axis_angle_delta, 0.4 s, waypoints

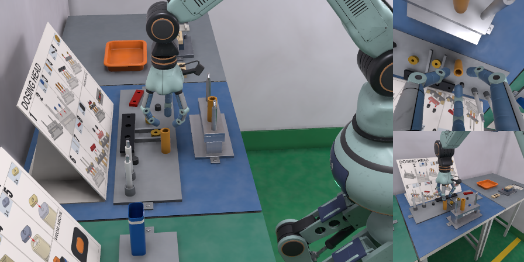R 487 6 99, -1 0 -100, 11 99 -1, 37, tips 0 -27 146, 23 13 146, -23 13 146. Camera 457 1102 811, -3 -82 -56, -100 3 1

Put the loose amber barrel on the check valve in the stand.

position: 0.4 0.2 -4.0; rotation: 0.21 -0.54 0.82 1.2; thumb: 0.0 0.0 0.0; index: 0.0 0.0 0.0; middle: 0.0 0.0 0.0
